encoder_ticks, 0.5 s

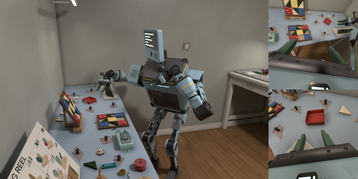R joints -27 28 86 130 -76 62 -30, 262 -563 71, 82 8 -57, 9 -100 -1, 53. L joints 107 28 -34 136 -97 85 29, 391 18 249, 27 -80 -54, -94 -34 3, 110. Torso joints 256. Base. Camera 1535 602 637, -81 -50 -31, -53 85 0
1736,2366,3023,3522,1181,2758,1702,53,3270,2364,1665,3599,948,3010,2381,110,256,0,0,2048

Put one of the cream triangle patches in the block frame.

1703,2305,3090,3401,1137,2730,1727,53,3272,2364,1665,3598,949,3011,2382,110,255,0,0,2048
